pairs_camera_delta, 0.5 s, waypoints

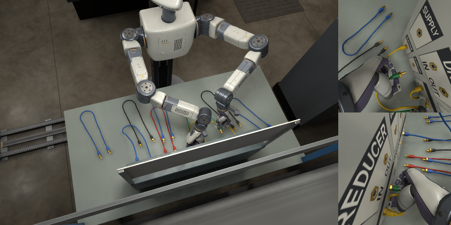R 159 205 1327, 39 74 54, -92 31 25, 18, tips 17 23 106, 17 69 108, 6 44 74, -10 39 67, -22 39 60. L 274 92 1332, -42 81 41, -74 -5 -67, 4, tips 20 -32 107, 21 -57 109, 6 -46 62, -10 -44 55, -22 -42 51. Base. Camera 1350, 2 -39 -92

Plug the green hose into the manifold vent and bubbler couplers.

R: position x=-14 y=-40 z=-9 rotation rx=+1.4 ry=+1.8 rz=-1.7 grip=-2 thumb thumb_x=+3 thumb_y=+2 thumb_z=+0 index index_x=+0 index_y=-1 index_z=+0 middle middle_x=+0 middle_y=+0 middle_z=+0 ring ring_x=-1 ring_y=+2 ring_z=+1 little little_x=+0 little_y=+0 little_z=+0 | L: position x=+7 y=+22 z=+25 rotation rx=+5.4 ry=+9.4 rz=-4.7 grip=-4 thumb thumb_x=+1 thumb_y=-8 thumb_z=-4 index index_x=+1 index_y=+15 index_z=-11 middle middle_x=+0 middle_y=+0 middle_z=-1 ring ring_x=+0 ring_y=+0 ring_z=+0 little little_x=+0 little_y=+0 little_z=+0 | base forward=+0 left=+0 turn_left=+0.0
